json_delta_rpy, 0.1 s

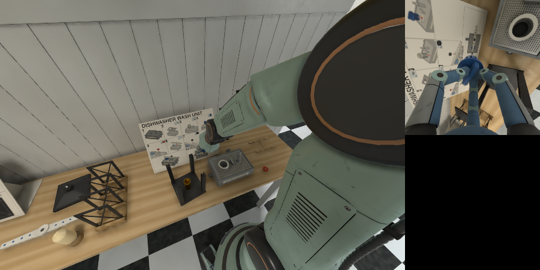R 404 -53 213, 47 -6 -88, -75 49 -44, 4, tips 0 -14 145, 4 6 145, -6 6 143. Base. Camera 41 170 724, 61 -35 -71, -50 -86 0

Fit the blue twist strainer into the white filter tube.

{"arm": {"position": {"x": -16.3, "y": -17.6, "z": -7.2}, "rotation": {"roll": 1.2, "pitch": 5.7, "yaw": -3.3}, "grip": 0.23}}
